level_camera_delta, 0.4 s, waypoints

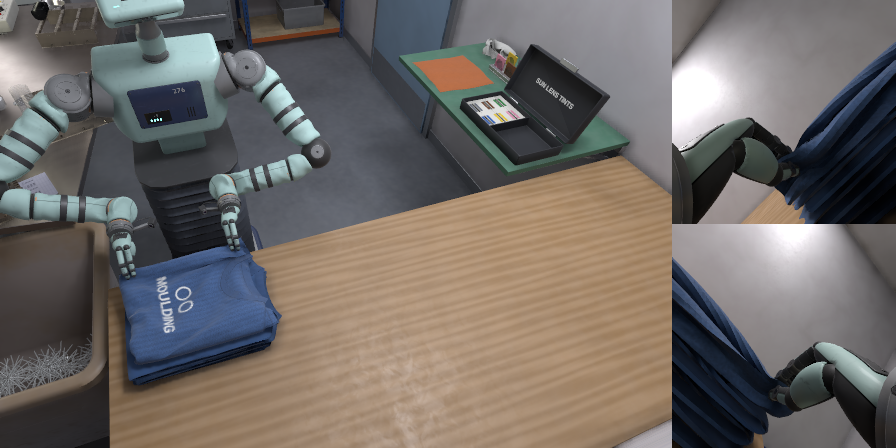R -493 892 598, 27 62 -73, 22 -78 -58, 2, tips 13 30 104, 18 44 106, 4 45 107. L -248 891 690, 25 63 -74, -20 78 60, 2, tips 13 -30 105, 19 -45 106, 4 -45 107. Base. Camera 985, 2 75 66, 100 -3 0

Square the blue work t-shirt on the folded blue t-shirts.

R499503501499500499498t506537478i497472484m501483490 L500503500498500499498t505461477i495530483m501516490 B500500500
